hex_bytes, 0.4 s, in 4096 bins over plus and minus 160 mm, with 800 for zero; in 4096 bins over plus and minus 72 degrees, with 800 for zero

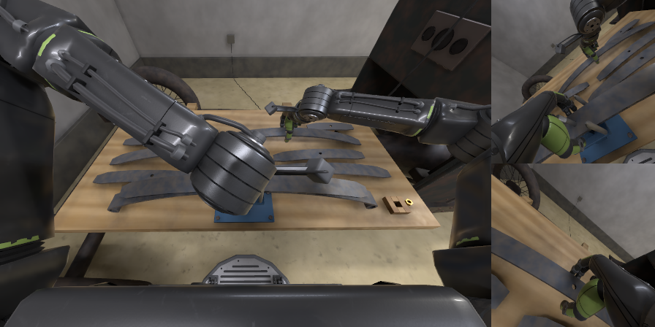R 148 409 463, 0 100 5, -1 -5 100, 46, tips 15 15 124, 24 76 125, 6 77 125, -10 40 66, -22 40 60. L -4 325 200, -2 100 2, 2 2 -100, 51, tips 15 -14 124, 24 -82 125, 6 -78 124, -10 -42 57, -22 -41 52. Base. Head 0 52. Camera 467, 0 79 61, 100 0 0

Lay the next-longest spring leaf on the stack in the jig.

7FE7FA80C800800800A0E80183D80080180D8017FF7AC8008008008008008008007FF80080F8008008005278007EF80680184E8077FD82C80F8017FA83780A821839800800800800800
